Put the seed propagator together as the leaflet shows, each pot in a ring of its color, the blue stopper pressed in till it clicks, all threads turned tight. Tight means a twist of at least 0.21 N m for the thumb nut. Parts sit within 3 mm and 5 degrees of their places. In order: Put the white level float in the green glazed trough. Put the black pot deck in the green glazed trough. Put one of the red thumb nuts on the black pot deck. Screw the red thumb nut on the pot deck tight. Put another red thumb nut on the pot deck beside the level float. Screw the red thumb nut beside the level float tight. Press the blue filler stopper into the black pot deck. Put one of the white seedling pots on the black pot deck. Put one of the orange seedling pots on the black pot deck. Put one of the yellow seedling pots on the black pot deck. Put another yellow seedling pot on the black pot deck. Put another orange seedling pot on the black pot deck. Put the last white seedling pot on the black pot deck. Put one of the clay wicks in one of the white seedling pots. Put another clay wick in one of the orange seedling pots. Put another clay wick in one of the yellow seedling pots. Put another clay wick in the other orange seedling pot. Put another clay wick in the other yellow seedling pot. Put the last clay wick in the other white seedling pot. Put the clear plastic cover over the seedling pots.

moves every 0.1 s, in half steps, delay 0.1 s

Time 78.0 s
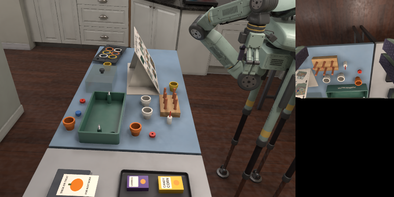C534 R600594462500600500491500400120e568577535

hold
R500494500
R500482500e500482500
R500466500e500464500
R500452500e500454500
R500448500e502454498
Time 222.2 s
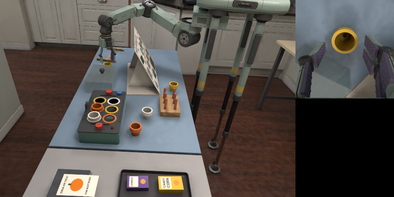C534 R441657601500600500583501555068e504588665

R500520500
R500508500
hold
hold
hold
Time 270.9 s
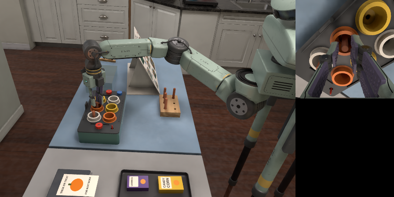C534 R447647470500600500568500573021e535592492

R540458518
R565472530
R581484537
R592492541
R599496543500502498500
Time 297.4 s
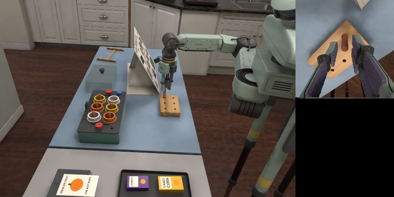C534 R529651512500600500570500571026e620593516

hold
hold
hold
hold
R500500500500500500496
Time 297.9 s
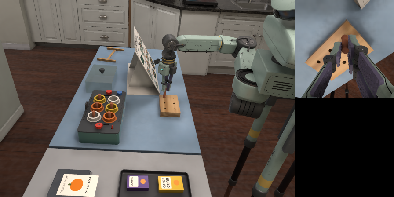C534 R529652512500600500570500571011e620594516

R500500500500500500504
hold
hold
R500474500
R498448498
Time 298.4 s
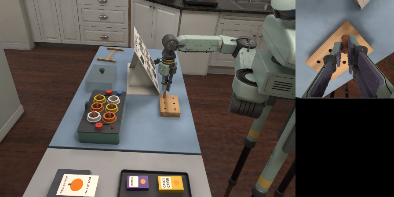C534 R529651512500600500570500571010e620594516

R482440493
R462444485
R436456474
R416466468
R403474463
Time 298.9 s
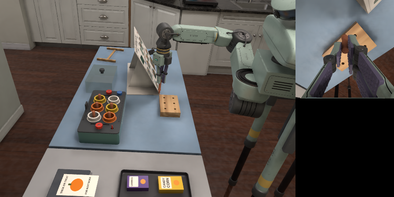C534 R519637508500600500570500571010e611586515

R398478459
R398480459
R400480461
R398480459
R398480459
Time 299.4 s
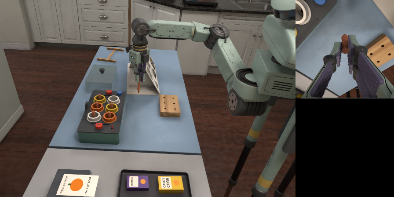C534 R492631497501600500570500571010e582581513

R398480459
R403482463500502502500
R418486470
R441490479
R469494490
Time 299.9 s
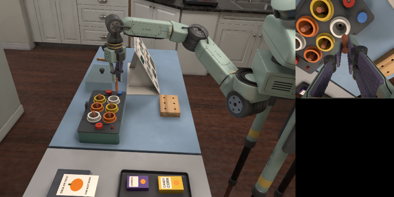C534 R465626487501600500571500570010e553580502

hold
hold
hold
hold
R500524500
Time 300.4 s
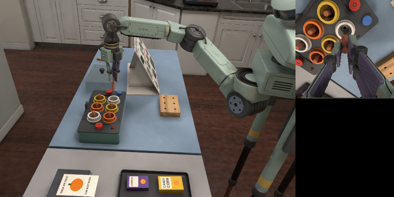C534 R464626486500600500571500570010e552580501

R500550500
R500570502
R500572500
R500562500
R500544500
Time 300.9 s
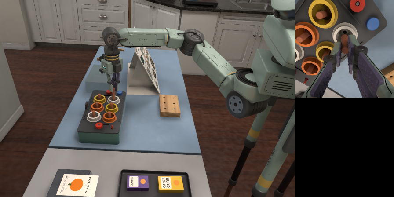C534 R464642486500600500571500570010e552587504

R500538500
R500536500500500500510
R500524500
R500510500
hold
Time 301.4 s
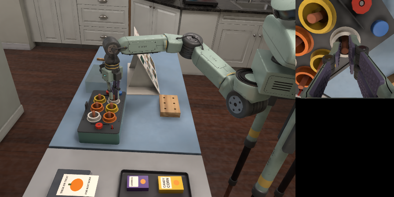C534 R464650486500600500571500570017e552590505

hold
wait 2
R500476500
R499452504500496500525
R492444520500480502500
R484452542500460500500
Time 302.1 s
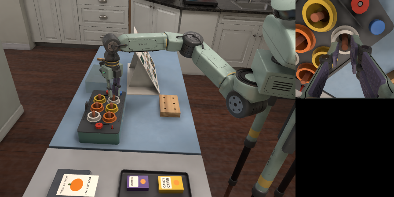C534 R464645487500600500570500571022e553588505

R473464567500440500500
R466474584500426500500
R471484577502432500500
R477492560502446500500
R488496531502470502500
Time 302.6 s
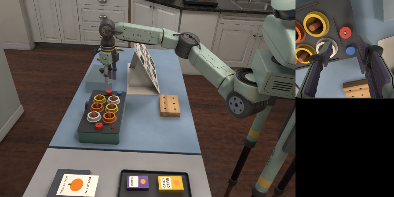C534 R457635504500600499525501597046e546589501

R496500509
R500500502
hold
R500500500500500500500
B503496500
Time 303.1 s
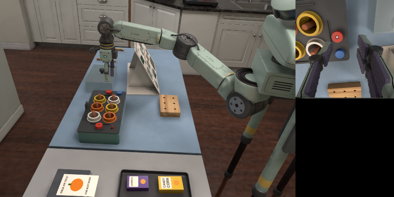C534 R456635508500600500512500599046e545589500

B508489500
B514480499
B520473499
B524467498
B526464498
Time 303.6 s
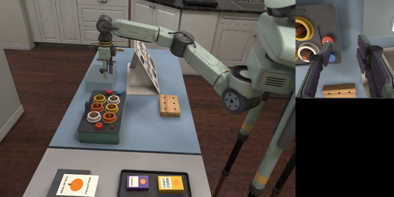C534 R452635519500600500512500599046e540589513

B528463499
B528463499
B527464499
B524467498
B521471499
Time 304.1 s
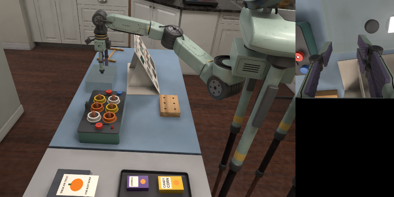C534 R443635541500600500512500599046e532589532

B516477499
B511485500
B505493500
hold
hold
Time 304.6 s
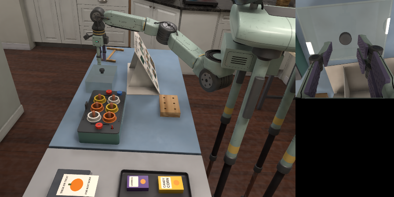C534 R439635554500600500512500599046e528589545

hold
hold
hold
hold
R502516502500496500500
R503532504500492500500
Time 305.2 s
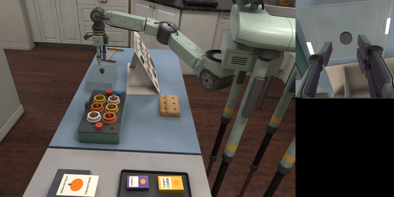C534 R439635554500600500512500599046e528589545

R503548504500492500500
R500552502500492500500
R500548502
R500536502500498500475
R502520500
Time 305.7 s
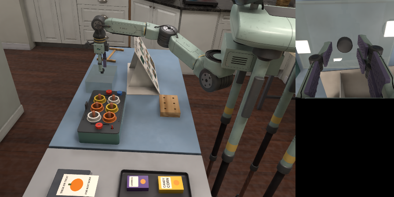C534 R439646555500600500506500600046e529595548

R500508500
hold
hold
hold
hold
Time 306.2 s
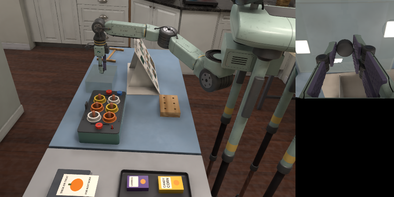C534 R440649555500600500505500600029e529596548

R500500498
hold
hold
hold
R500474498
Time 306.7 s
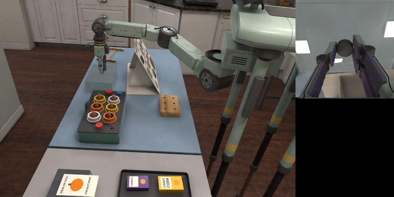C534 R440649554500600500505500600028e529596548

R500446498
R501422496
R502416491
R504420481
R507432466
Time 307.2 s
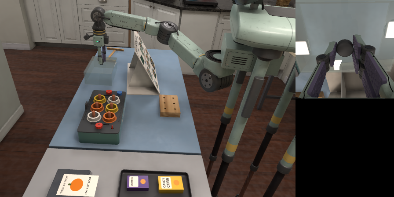C534 R440632553500600500506500600028e528589546

R510446451
R512458436
R515472422
R518482407
R518488398
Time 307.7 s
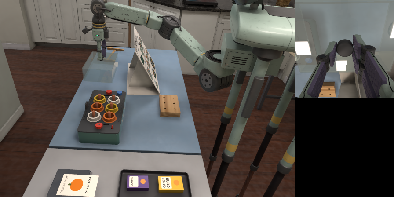C534 R443621536500600501506499600028e530581544

R519490394
R519490390498498500500
R520490390
R521492392
R519490394
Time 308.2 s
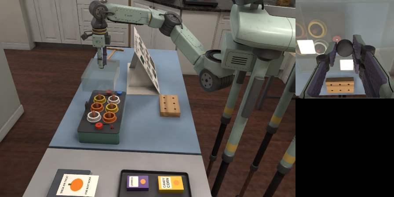C534 R449619507499600501505499600028e531577541

R519490392
R519492394
R520496396e460512473
R517500405e458520474
R512514428
